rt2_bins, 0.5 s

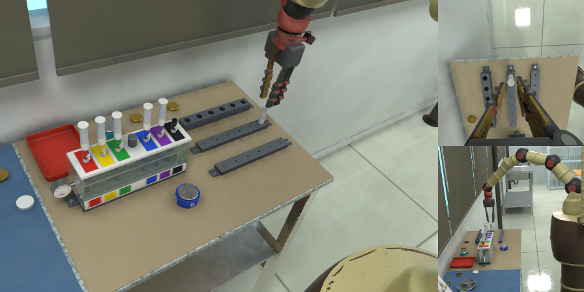R 714 -178 116, -1 1 -100, -99 -16 1, 28. Camera 1 447 782, 59 -41 -69, -43 -89 16

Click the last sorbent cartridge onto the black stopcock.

0 128 127 127 128 128 128 200
